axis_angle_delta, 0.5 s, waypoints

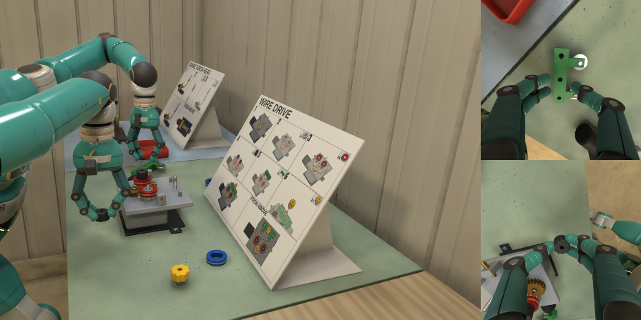R 400 -75 79, -1 0 -100, -95 -31 1, 16, tips 0 -17 146, 12 15 147, -12 16 147. L 346 323 55, -1 1 -100, 97 -24 -1, 30, tips 0 24 145, 12 -23 146, -12 -23 147. Base. Camera 740 -747 444, -10 94 -33, 99 12 4

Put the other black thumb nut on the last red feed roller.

right position: 4.7 6.6 5.4; rotation: 0.00 0.00 1.00 35.5; gripper: 0.1; thumb: 0.0 1.0 -0.4; index: 0.0 -0.7 -0.3; middle: 0.0 -0.9 -0.3
left position: 0.0 0.0 0.0; gripper: 3.0; thumb: 0.0 0.0 -0.1; index: 0.0 0.0 0.0; middle: 0.0 0.0 -0.1
base: 0.0 0.0 0.0
